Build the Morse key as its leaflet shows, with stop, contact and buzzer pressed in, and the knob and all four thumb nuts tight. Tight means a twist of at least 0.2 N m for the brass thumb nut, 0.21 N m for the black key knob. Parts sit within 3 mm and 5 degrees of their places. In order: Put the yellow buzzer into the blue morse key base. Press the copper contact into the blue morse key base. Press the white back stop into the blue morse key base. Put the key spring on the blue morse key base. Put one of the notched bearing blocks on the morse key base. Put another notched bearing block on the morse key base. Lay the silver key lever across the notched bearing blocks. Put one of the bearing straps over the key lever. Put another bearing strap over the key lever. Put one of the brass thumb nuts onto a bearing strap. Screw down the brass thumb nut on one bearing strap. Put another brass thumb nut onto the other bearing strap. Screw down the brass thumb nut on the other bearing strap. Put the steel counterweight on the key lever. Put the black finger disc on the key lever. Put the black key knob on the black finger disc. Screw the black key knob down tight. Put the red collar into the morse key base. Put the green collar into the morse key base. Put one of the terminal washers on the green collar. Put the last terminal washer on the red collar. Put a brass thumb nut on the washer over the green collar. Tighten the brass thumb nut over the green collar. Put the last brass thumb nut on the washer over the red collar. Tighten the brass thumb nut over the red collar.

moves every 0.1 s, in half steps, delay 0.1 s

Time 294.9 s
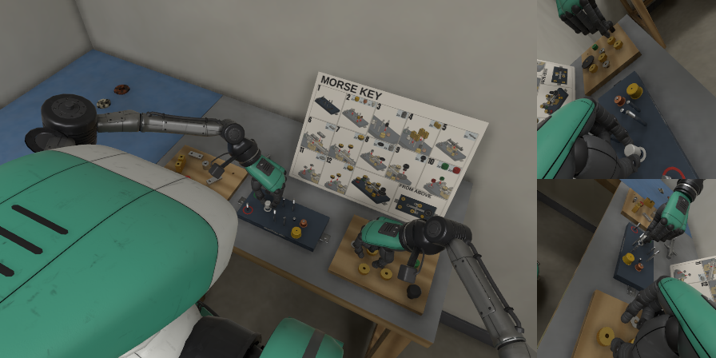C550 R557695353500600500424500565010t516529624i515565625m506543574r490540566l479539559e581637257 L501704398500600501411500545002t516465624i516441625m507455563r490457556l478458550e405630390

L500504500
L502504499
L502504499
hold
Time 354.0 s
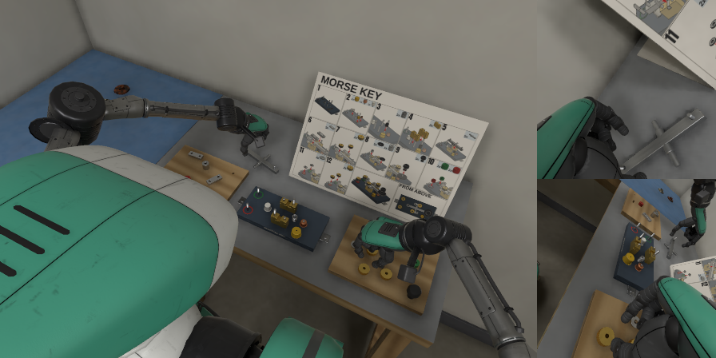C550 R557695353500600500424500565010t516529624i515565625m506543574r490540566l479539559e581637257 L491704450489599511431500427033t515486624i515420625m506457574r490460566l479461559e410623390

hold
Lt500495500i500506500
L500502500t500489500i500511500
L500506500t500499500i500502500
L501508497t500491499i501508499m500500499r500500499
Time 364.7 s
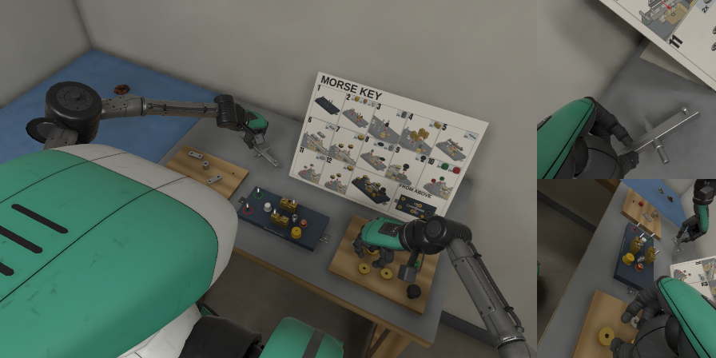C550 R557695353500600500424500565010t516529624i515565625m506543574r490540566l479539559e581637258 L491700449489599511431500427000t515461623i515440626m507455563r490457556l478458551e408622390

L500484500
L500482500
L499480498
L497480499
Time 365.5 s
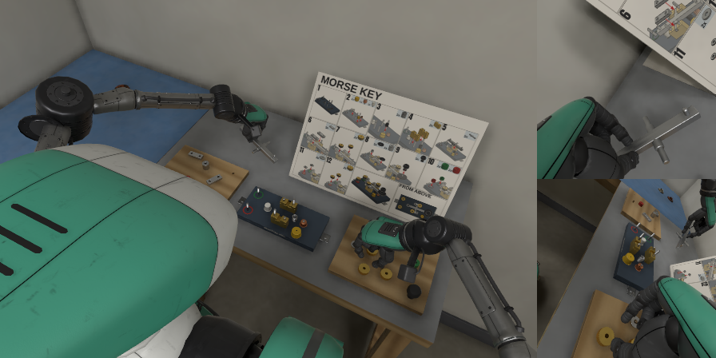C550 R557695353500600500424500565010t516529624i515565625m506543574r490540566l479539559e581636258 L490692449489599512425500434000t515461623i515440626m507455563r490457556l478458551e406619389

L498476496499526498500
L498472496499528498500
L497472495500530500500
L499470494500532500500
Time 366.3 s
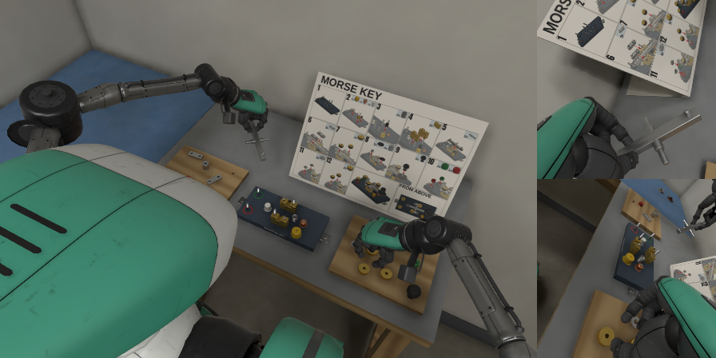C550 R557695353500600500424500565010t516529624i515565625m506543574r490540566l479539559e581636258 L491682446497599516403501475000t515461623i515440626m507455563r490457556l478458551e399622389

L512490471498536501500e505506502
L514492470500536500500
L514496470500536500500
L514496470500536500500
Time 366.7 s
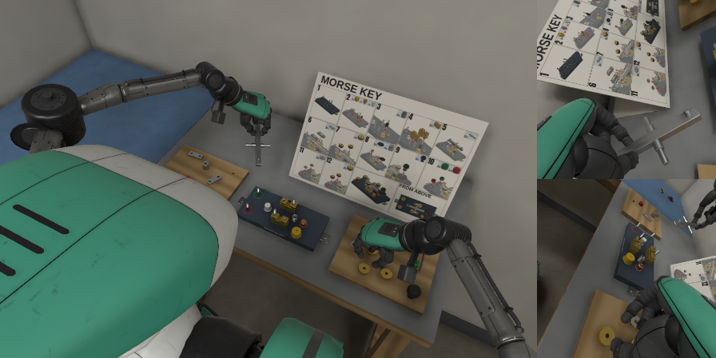C550 R557695353500600500424500565010t516529624i515565625m506543574r490540566l479539559e581637257 L494681440501599516400500502000t515461623i515440626m507455563r490457556l478458551e400624389

L513500469498536501500
L511498469497536499500
L510500472499536498500
L512500471500536500500
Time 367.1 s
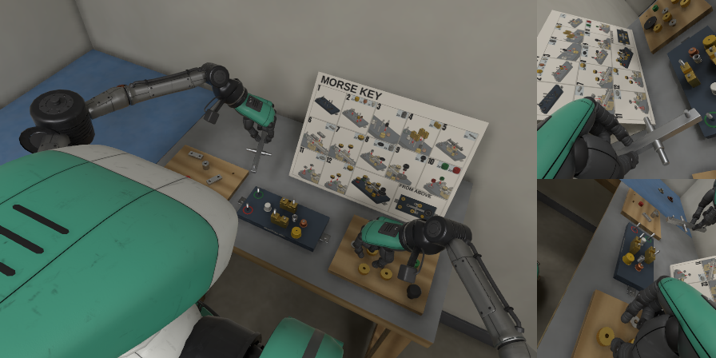C550 R557695353500600500424500565010t516529624i515565625m506543574r490540566l479539559e581637257 L497681433506599515404501529000t515461623i515440626m507455563r490457556l478458551e403628390

L512498471500534500500
L511498469500534500500e523502501
L509500470500536500500
L510496472500536500500
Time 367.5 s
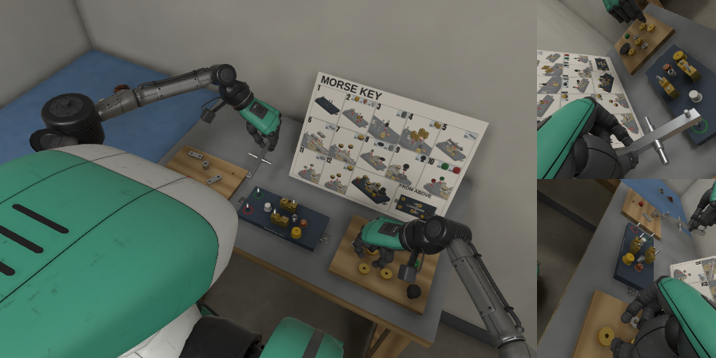C550 R557695353500600500424500565010t516529624i515565625m506543574r490540566l479539559e581636258 L500681427510599514415501553000t515461623i515440626m507455563r490457556l478458551e408629390

L512498471498536501500
L512498471498536501500
L512498471500536500500
L512498471500536500500
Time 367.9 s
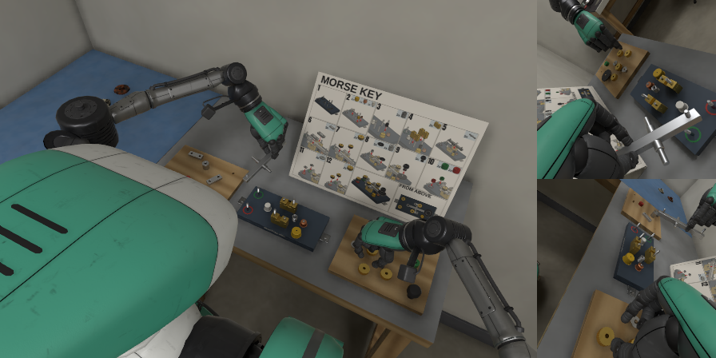C550 R557695353500600500424500565010t516529624i515565625m506543574r490540566l479539559e581637258 L503681421513599511433501574000t515461623i515440626m507455563r490457556l478458551e415631390

L512498471498536501500e539496498
L514498470498534501500
L515496472500534500500
L515494472500536500500
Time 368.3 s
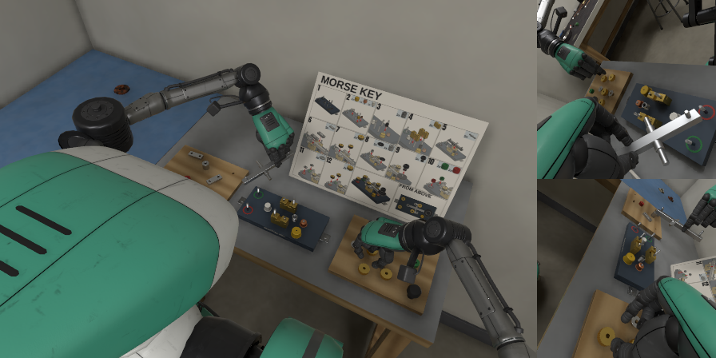C550 R557695353500600500424500565010t516529624i515565625m506543574r490540566l479539559e581637257 L506681415516599506455501589000t515461623i515440626m507455563r490457556l478458551e423631389

L512498471501536502500
L512498471501536502500
L513498473500536500500
L513498473500536500500
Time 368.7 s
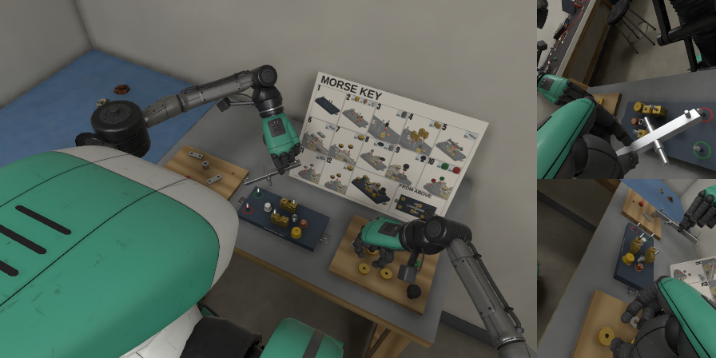C550 R557695353500600500424500565010t516529624i515565625m506543574r490540566l479539559e581637257 L509681408517599502481501598000t515461623i515440626m507455563r490457556l478458551e432631387

L514498470500536500500
L514496470500536500500
L512496471501536502500e547490478
L512496471501536502500t506464480i511547468
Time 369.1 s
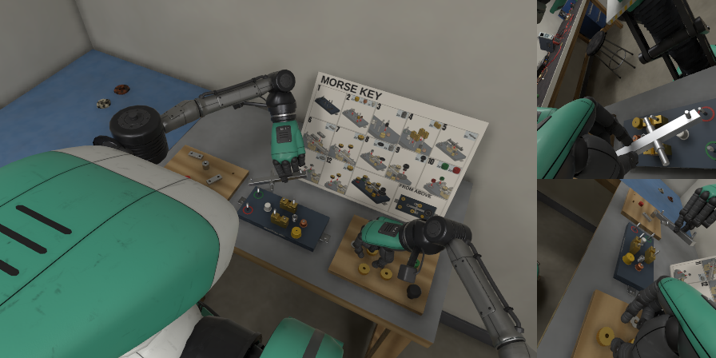C550 R557695353500600500424500565010t516529624i515565625m506543574r490540566l479539559e581637257 L512681402517599498509501600000t515461623i515440626m507455563r490457556l478458551e442631383

L512496471500534500500
L512500471498534501500
L513498473501536502500
L515498472501534502500
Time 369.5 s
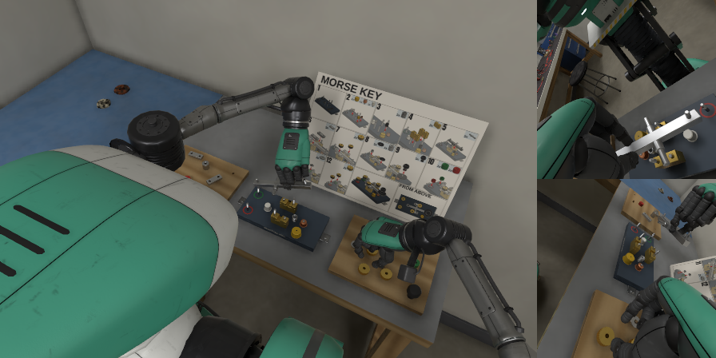C550 R557695353500600500424500565010t516529624i515565625m506543574r490540566l479539559e581637258 L515681396516599493535501594000t515462623i516440626m507455563r490457556l478458551e451630377

L513500473501528502500
L511504474500522500500
L509508478500512500500
L507512483
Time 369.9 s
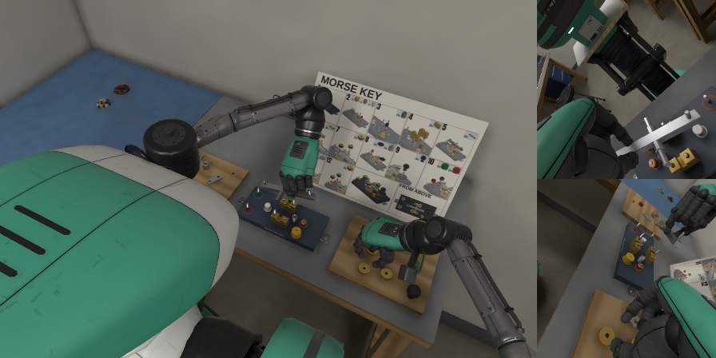C550 R557695353500600500424500565010t516529624i515565625m506543574r490540566l479539559e581637258 L518682391514599491550501587000t515462623i516440626m507455563r490457556l478458551e457631373

L506516486
L504518491
L502518495
L501516497
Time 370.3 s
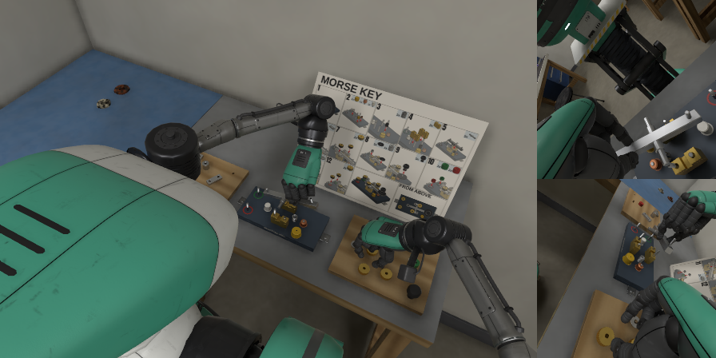C550 R557695353500600500424500565010t516529624i515565625m506543574r490540566l479539559e581637257 L519687388514599490550501587000t515462623i516440626m507455563r490457556l478458551e457633373

L500516500
L498514501
L498514501
L499512498
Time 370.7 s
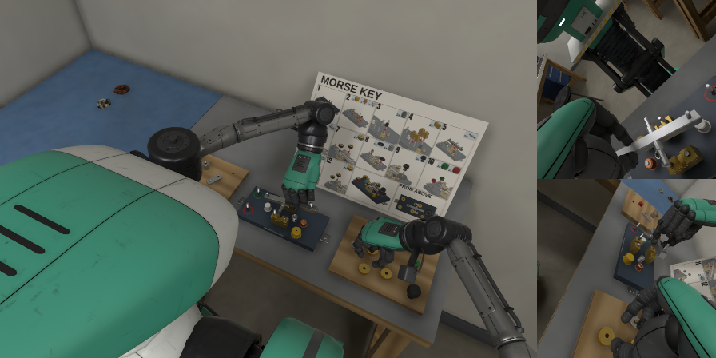C550 R557695353500600500424500565010t516529624i515565625m506543574r490540566l479539559e581637257 L519690389514599491549501587000t515462623i516440626m507455563r490457556l478458551e458635372

L499510498
L500510500
L500508500
L500506500
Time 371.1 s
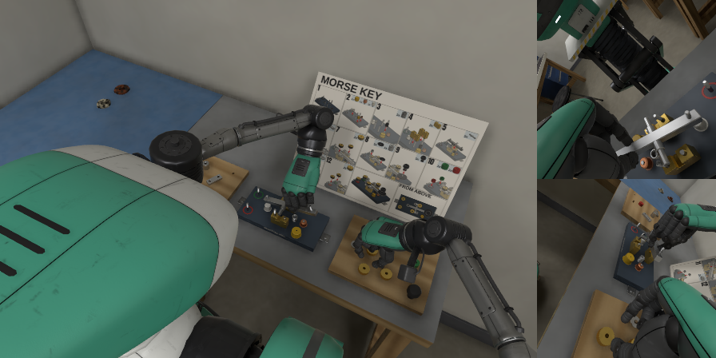C550 R557695353500600500424500565010t516529624i515565625m506543574r490540566l479539559e581637257 L519693388514599490549501587000t515462623i516440626m507455563r490457556l478458551e458636371

L498504501
L497504499
L499504498
L499502498
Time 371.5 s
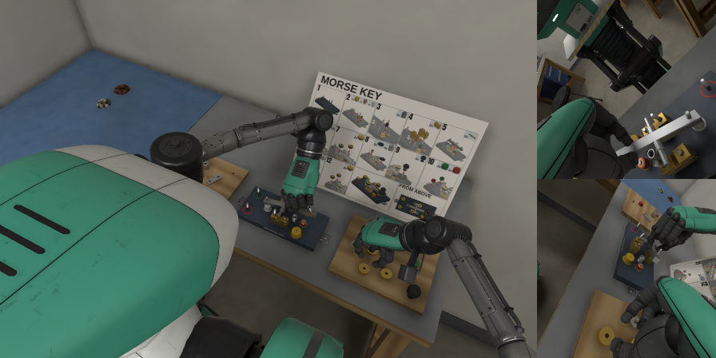C550 R557695353500600500424500565010t516529624i515565625m506543574r490540566l479539559e581637257 L519695389514599491549501587000t515462623i516440626m507455563r490457556l478458551e458637371

L499500498
hold
hold
L500498500
L498500501501498502500
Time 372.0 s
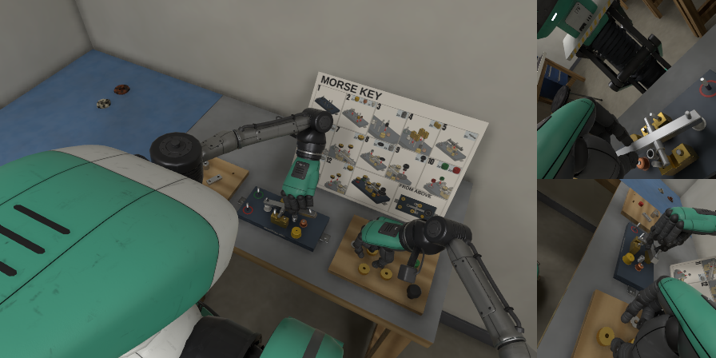C550 R557695353500600500424500565010t516529624i515565625m506543574r490540566l479539559e581637257 L519695388514599491549501587000t515462623i516440626m507455563r490457556l478458551e458637371

L498500501501496502500
L499500503
L498500501
L499502498
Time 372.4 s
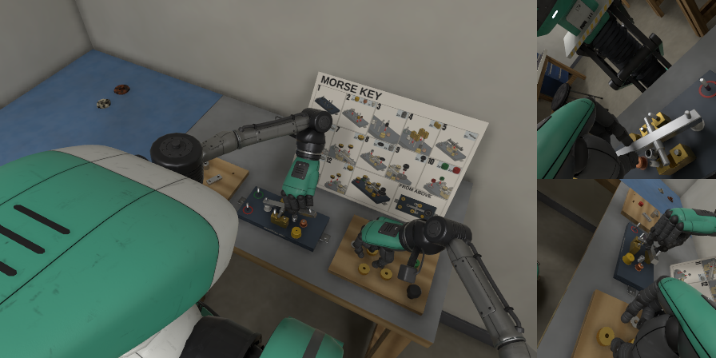C550 R557695353500600500424500565010t516529624i515565625m506543574r490540566l479539559e581637257 L519696389514599491548501588000t515462623i516440626m507455563r490457556l478458551e458638371

L500504500
L500504500
L502504499
L502504499
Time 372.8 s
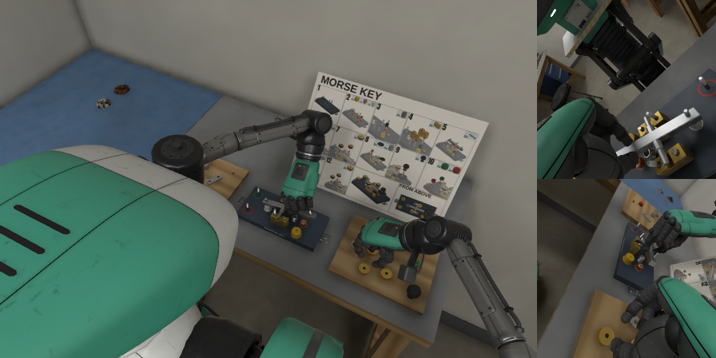C550 R557695353500600500424500565010t516529624i515565625m506543574r490540566l479539559e581637257 L519697389514599491548501588000t515462623i516440626m507455563r490457556l478458551e459638371

L499504498
L500504500
L500504500
L502504499
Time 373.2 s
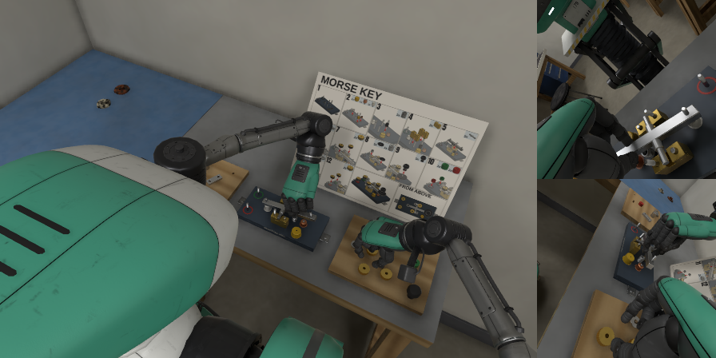C550 R557695353500600500424500565010t516529624i515565625m506543574r490540566l479539559e581637257 L519698389514599491548501588000t515462623i516440626m507455563r490457556l478458551e460639370

L500504500
L500504500
L500504500
hold
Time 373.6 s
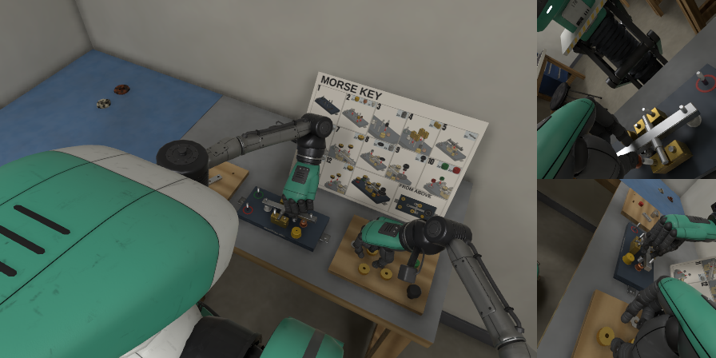C550 R557695353500600500424500565010t516529624i515565625m506543574r490540566l479539559e581637257 L519700389514599491548501588000t515462623i516440626m507455563r490457556l478458551e461639368

L501502497
L499504498
L500506500
L500504500
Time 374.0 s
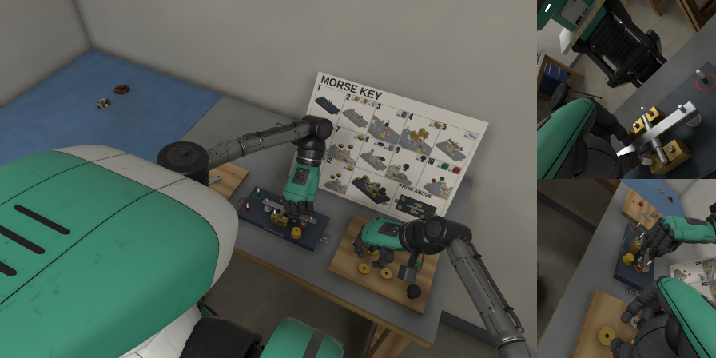C550 R557695353500600500424500565010t516529624i515565625m506543574r490540566l479539559e581637257 L519701389514599491548501588000t515462623i516440626m507455563r490457556l478458551e461640368

L502502499
L500504500
hold
L500502500
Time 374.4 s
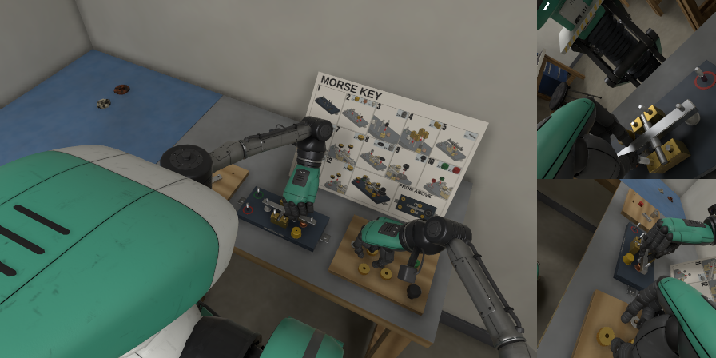C550 R557695353500600500424500565010t516529624i515565625m506543574r490540566l479539559e581637257 L519702388513599491548501588000t515462623i516440625m507455563r490457556l478458551e462640367

hold
hold
hold
L500500500t503480492i505527488
Lt500499500i500501500
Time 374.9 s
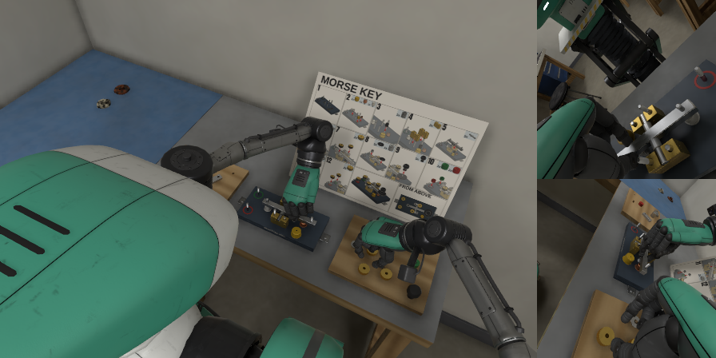C550 R557695353500600500424500565010t516529624i515565625m506543574r490540566l479539559e581637257 L519702388513599491548501588000t515463624i516441625m507455563r490457556l478458551e463641366

Lt500500499i500498500
Lt500500499i500498500
Lt500501499i500498499
Lt500501500i500498500
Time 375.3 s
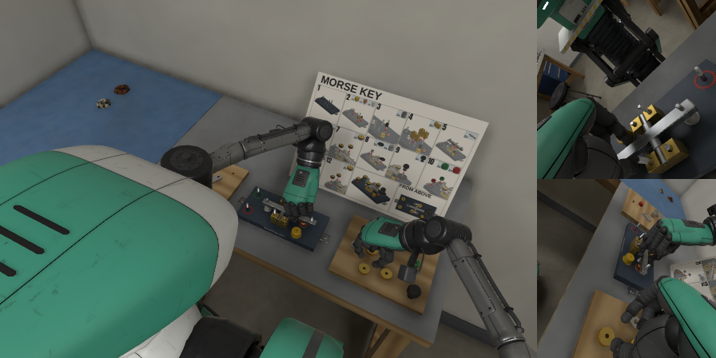C550 R557695353500600500424500565010t516529624i515565625m506543574r490540566l479539559e581637257 L520702389514599491548501588004t515466624i516438625m507455563r490457556l478458551e463641366

Lt500503500i499496500
Li499498500
Lt500503500i500501500m500500502r500501502l500501501
Li500501500m500503504r501503503l501502505
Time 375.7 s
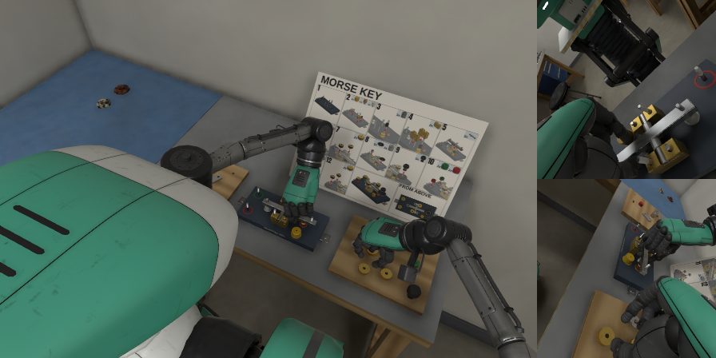C550 R557695353500600500424500565010t516529624i515565625m506543574r490540566l479539559e581637257 L520702388514599491548501588008t515469624i515435625m507455563r490458556l478458551e463641366

Lt500502501m500501507r500502506l500501503
Lm500500504r500501504l501502503
Lm499500503l501502503
Lm499500502r500500502
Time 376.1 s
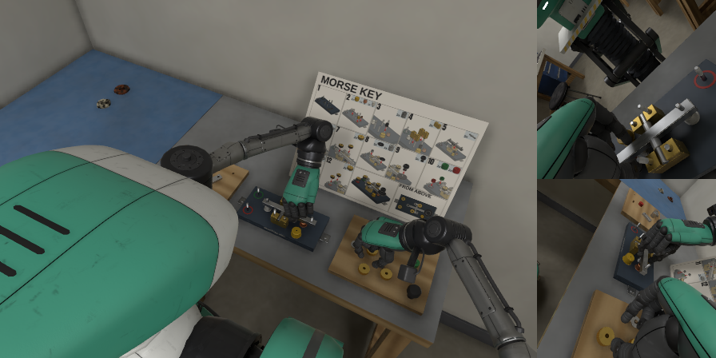C550 R557695353500600500424500565010t516529624i515565625m506543574r490540566l479539559e581637257 L520702389514599491548501588009t515471624i515436625m507457569r490460562l479461556e463641366

Lr500500502l500500502
Lm500500502r500500502l500500502
L498496501m500500502r500500502
L498494501m500500502r500500502
L498492501m500500502
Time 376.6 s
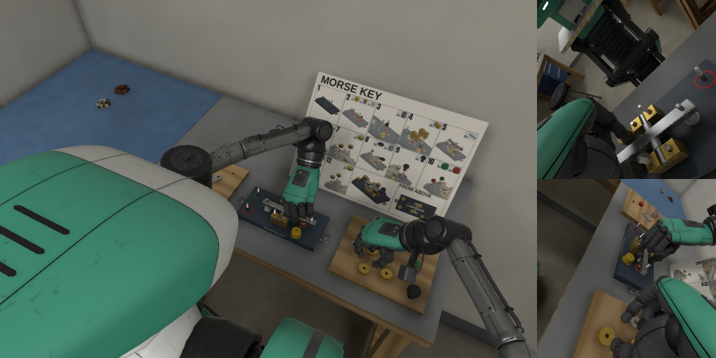C550 R557695353500600500424500565010t516529624i515565625m506543574r490540566l479539559e581637257 L519702389514599491548501588009t515471625i515436625m506457572r490460565l479462559e462640367

L500490500r500500501l500499501
L500490500m500499502
L501488497
L499486498
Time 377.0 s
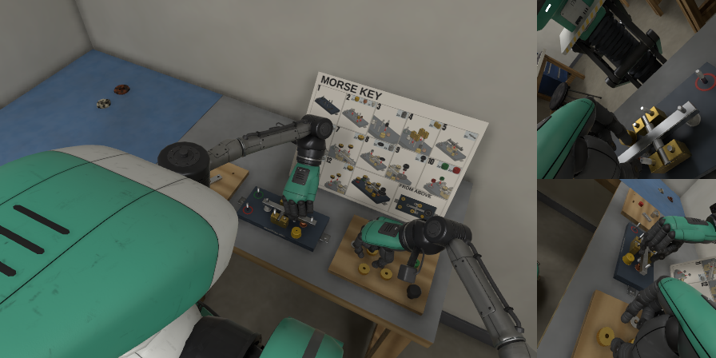C550 R557695353500600500424500565010t516529624i515565625m506543574r490540566l479539559e581637257 L519700389514599491548501588009t515471625i515436625m506457574r490460566l479461560e461639369

L500486500
L498486501
L499482498e490486512
L500480500
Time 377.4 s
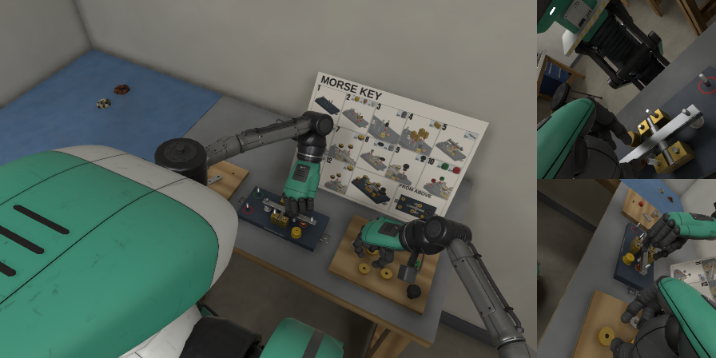C550 R557695353500600500424500565010t516529624i515565625m506543574r490540566l479539559e581637257 L519697389514599491548501588009t515471625i515436625m506456574r490460566l479461560e459637371

L501478502500498500500
L500476500500494500500
L499476498500486500500
L497474499500480500500
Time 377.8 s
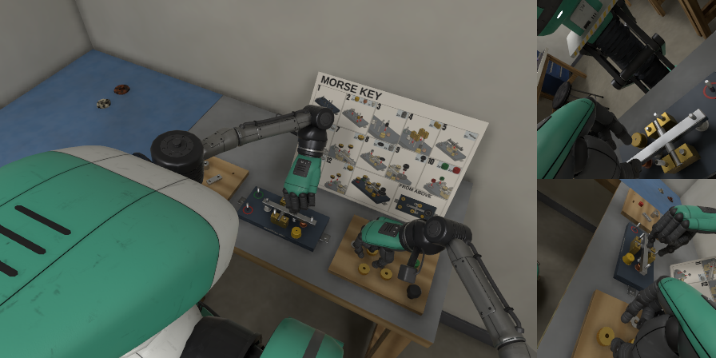C550 R557695353500600500424500565010t516529624i515565625m506543574r490540566l479539559e581637257 L520692389514599492545501589009t515471625i515436625m506456574r490460566l479461560e456635373

L495472503500474500500
L491472505501472502500
L485474506499470503500
L480480510498468501500e447488532
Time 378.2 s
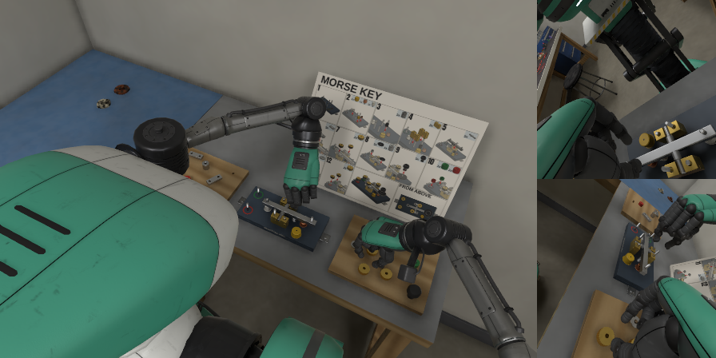C550 R557695353500600500424500565010t516529624i515565625m506543574r490540566l479539559e581637257 L518686389514599496527501596009t515471625i515436625m506456574r490460566l479461560e447633380

L478488514500468500500
L472494516501468502500
L472498519499466503500
L472500519498466501500
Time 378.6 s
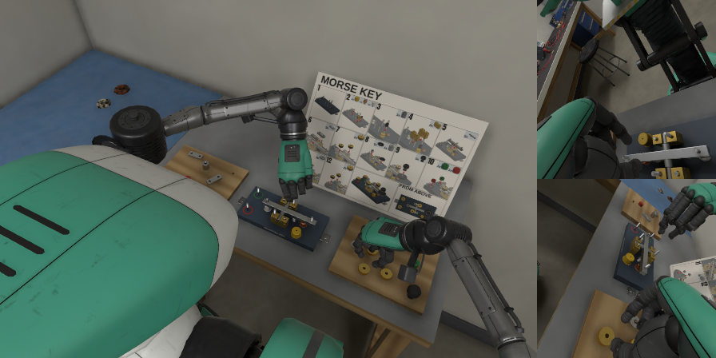C550 R557695353500600500424500565010t516529624i515565625m506543574r490540566l479539559e581637257 L513684393513599499502500600009t515471625i515436625m506456574r490460566l479461560e434632386

L472500516498466501500
L472500515498466501500
L470500516499466503500e443494511
L471500517499466503500
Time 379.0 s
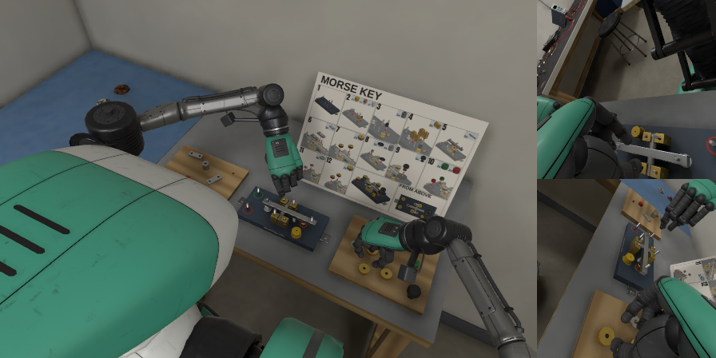C550 R557695353500600500424500565010t516529624i515565625m506543574r490540566l479539559e581637257 L507684396512599502476501597009t515471625i515436625m506456574r490460566l479461560e421632389

L471498517498466501500
L471498517498466501500
L471498517498468501500
L472498519498468501500e449492502
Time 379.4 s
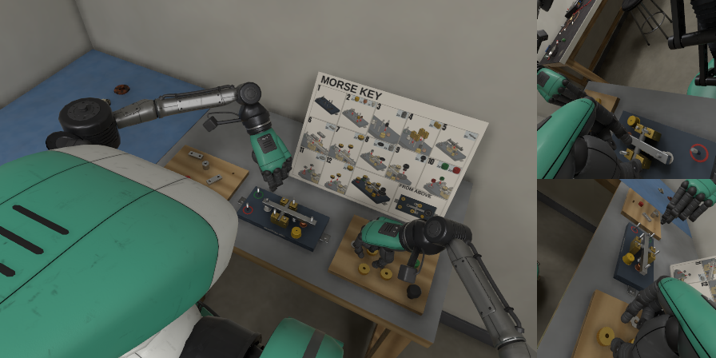C550 R557695353500600500424500565010t516529624i515565625m506543574r490540566l479539559e581637257 L500684400510599504452501588009t515471625i515436625m506456574r490460566l479461560e410631390

L472500519499466503500
L472500519499466503500
L471498517498466501500
L470500516498466501500
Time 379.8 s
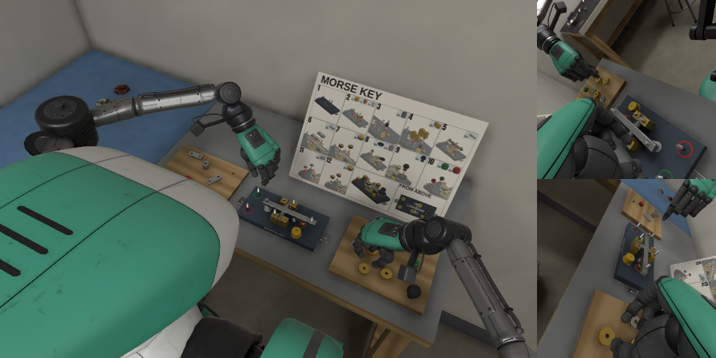C550 R557695353500600500424500565010t516529624i515565625m506543574r490540566l479539559e581637257 L494684404507600505432501573009t515471625i515436625m506456574r490460566l479461560e399630390

L470500516498466501500
L471500517498466501500
L472500519498466501500e459488490
L472500519498466501500
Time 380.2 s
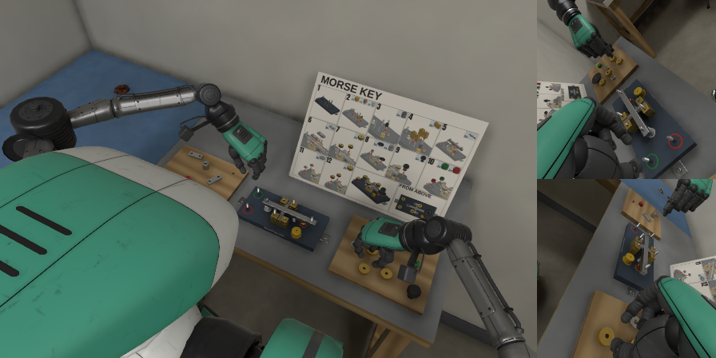C550 R557695353500600500424500565010t516529624i515565625m506543574r490540566l479539559e581637257 L488684408505600505415502553009t515471625i515436625m506456574r490460566l479461560e389629387

L471498517498466501500
L471498517498466501500
L472500519498468501500
L472500519498468501500
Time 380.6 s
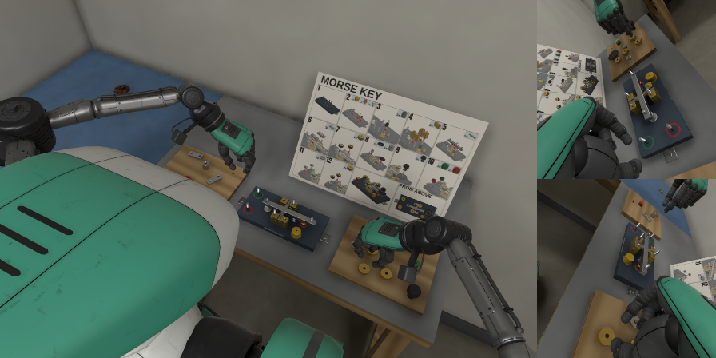C550 R557695353500600500424500565010t516529624i515565625m506543574r490540566l479539559e581637257 L481684412503600505404502529009t515471625i515436625m506456574r490460566l479461560e381628385

L472500519498466501500
L471500517498466501500
L471500517498466501500e472488485
L472498516499466498500
